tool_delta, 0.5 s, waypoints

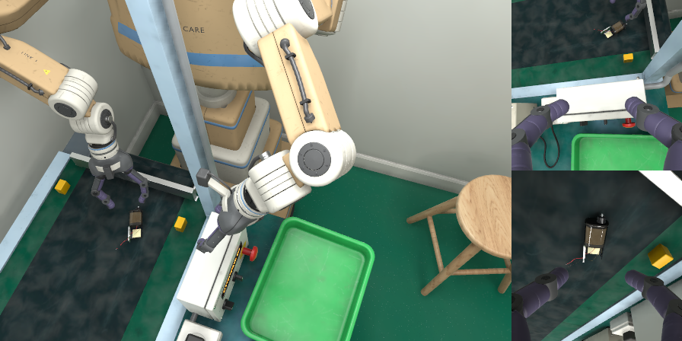R -346 928 415, 7 92 -38, 98 0 18, 57, tips 0 -37 146, 0 37 147. L -105 719 271, -50 86 7, 36 14 92, 56, tips 0 37 146, 0 -36 147. Camera 1780, -3 88 47, 100 4 0

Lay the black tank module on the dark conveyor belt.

done
